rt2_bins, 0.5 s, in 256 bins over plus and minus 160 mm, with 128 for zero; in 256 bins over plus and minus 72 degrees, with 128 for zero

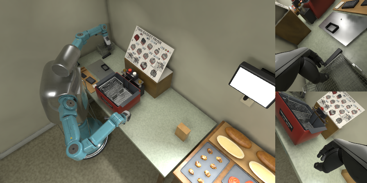R 442 -319 980, 0 0 -100, 64 77 0, 18, tips 16 30 125, 22 63 125, 4 63 125. L 382 668 880, -13 22 -97, -49 83 25, 30, tips 15 -24 124, 21 -69 126, 4 -69 125. Base. Camera 414 -973 2139, 11 61 -78, 98 -19 -1

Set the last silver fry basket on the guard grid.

0 128 128 128 128 128 128 208 128 128 128 128 128 128 128 128 128 128 128 124 129 128 128 181 128 127 128 128 131 128 128 130 127 128 128 128
